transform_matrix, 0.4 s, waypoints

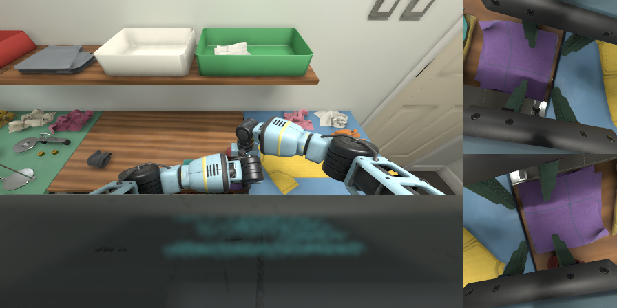R 460 -48 817, -11 5 -99, 0 100 5, 45. L 379 -49 818, 29 5 -96, 0 -100 -6, 45. Base. Head 0 54. Camera 83 0 1432, 58 0 -81, 0 -100 0
right matrix: -0.994 0.001 -0.113 0.460 -0.005 0.999 0.051 -0.048 0.113 0.051 -0.992 0.817; gripper: 0.045
left matrix: 0.957 0.003 0.291 0.379 -0.013 -0.998 0.054 -0.049 0.290 -0.056 -0.955 0.818; gripper: 0.045
base: 0.000 0.000 0.000
head: 0.002 0.949

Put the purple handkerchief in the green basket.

right matrix: -0.994 0.001 -0.113 0.460 -0.004 0.999 0.045 -0.047 0.113 0.046 -0.993 0.799
left matrix: 0.956 0.002 0.294 0.379 -0.013 -0.999 0.050 -0.050 0.293 -0.051 -0.955 0.800
head: 0.001 0.948
